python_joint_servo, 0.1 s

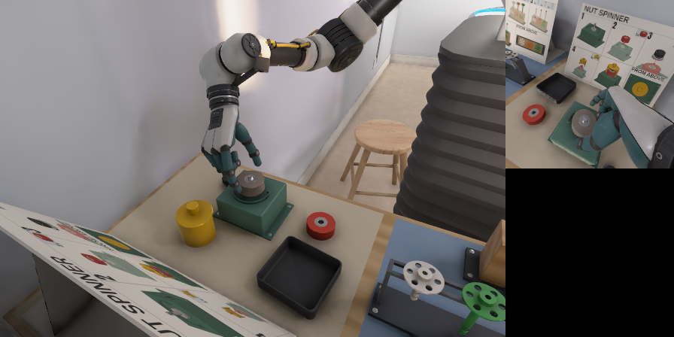R joints 25 34 81 64 -77 -11, 530 -348 108, -11 41 -91, 97 25 0, 50, tips 15 3 125, 15 90 126, 6 44 74, -10 41 65, -22 39 60. Torso joints 398. Base. Camera 861 -9 486, -57 -55 -61, -65 76 -8
arm.servo_j([0.432, 0.593, 1.408, 1.123, -1.337, -0.187])
arm.gripper.move(0.050)
arm.move_thumb(0.015, 0.003, 0.125)
arm.move_index(0.015, 0.090, 0.126)
arm.move_middle(0.006, 0.044, 0.074)
arm.move_ring(-0.010, 0.041, 0.065)
arm.move_little(-0.022, 0.039, 0.060)
torso.move(0.398)
base.move(0.000, 0.000, 0.000)

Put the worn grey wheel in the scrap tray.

arm.servo_j([0.423, 0.579, 1.393, 1.114, -1.321, -0.204])
arm.gripper.move(0.045)
arm.move_thumb(0.015, 0.007, 0.125)
arm.move_index(0.015, 0.086, 0.126)
arm.move_middle(0.007, 0.044, 0.073)
arm.move_ring(-0.010, 0.041, 0.066)
arm.move_little(-0.021, 0.039, 0.060)
